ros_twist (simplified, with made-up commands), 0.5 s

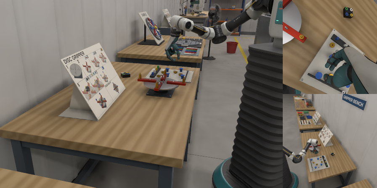R 387 -457 965, -37 33 -87, 64 -59 -50, 14, tips 15 32 124, 23 62 125, 6 62 125, -10 40 66, -21 39 60. Base. Camera 1262 847 1327, -41 -84 -36, -90 43 1

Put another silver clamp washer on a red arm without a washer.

twist: {linear: {x: -0.091, y: -0.114, z: -0.047}, angular: {x: -0.47, y: 0.02, z: -1.06}}
gripper: {position: 0.014}
thumb: {thumb_x: 0.000, thumb_y: 0.000, thumb_z: 0.000}
index: {index_x: 0.000, index_y: 0.000, index_z: 0.000}
middle: {middle_x: 0.000, middle_y: 0.000, middle_z: 0.000}
ring: {ring_x: 0.000, ring_y: 0.000, ring_z: 0.000}
little: {little_x: 0.000, little_y: 0.000, little_z: 0.000}
cmd_vel: {linear: {x: 0.000, y: 0.000}, angular: {z: 0.000}}
